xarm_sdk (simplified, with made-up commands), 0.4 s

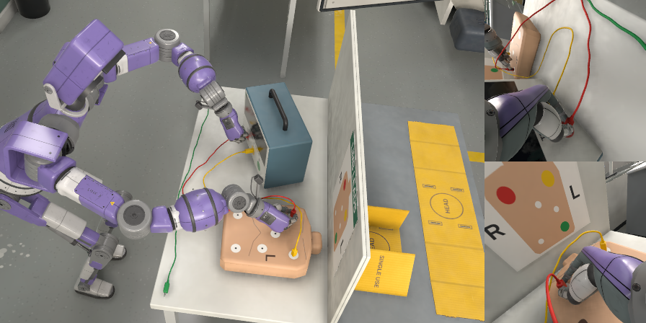R 812 -127 89, 49 63 -60, 71 -69 -15, 0, tips 14 36 124, 17 58 126, 7 45 62, -11 43 56. L 613 218 54, 46 50 -74, -34 86 38, 0, tips 17 -37 124, 16 -60 125, 7 -45 63, -10 -42 56. Base. Camera 705 -997 1353, -5 64 -77, 99 13 5
right.set_servo_cartesian([811.7, -126.5, 89.1, -166.1, -51.6, 34.6])
right.set_gripper_position(2)
right.move_thumb(14.1, 36.5, 123.6)
right.move_index(17.1, 58.3, 125.8)
right.move_middle(6.5, 45.1, 62.4)
right.move_ring(-10.7, 42.7, 55.8)
left.set_servo_cartesian([613.1, 218.2, 54.2, 152.8, 34.3, -174.6])
left.set_gripper_position(0)
left.move_thumb(16.6, -37.4, 123.7)
left.move_index(15.6, -59.7, 124.9)
left.move_middle(6.6, -44.7, 62.5)
left.move_ring(-10.0, -42.4, 55.9)
base.move(0.0, 0.0, 0.0)

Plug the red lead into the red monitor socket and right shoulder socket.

right.set_servo_cartesian([812.7, -126.5, 93.8, -165.6, -50.4, 34.2])
right.set_gripper_position(0)
right.move_thumb(18.6, 67.2, 108.7)
right.move_index(21.7, 25.9, 108.6)
right.move_middle(6.5, 45.2, 62.4)
right.move_ring(-10.8, 42.8, 55.7)
left.set_servo_cartesian([609.3, 216.5, 53.2, 152.5, 34.7, -174.4])
left.move_thumb(18.7, -65.8, 110.3)
left.move_index(21.6, -29.7, 109.9)
left.move_middle(6.6, -44.2, 63.2)
left.move_ring(-10.0, -43.4, 55.9)
base.move(0.1, 0.1, 0.0)
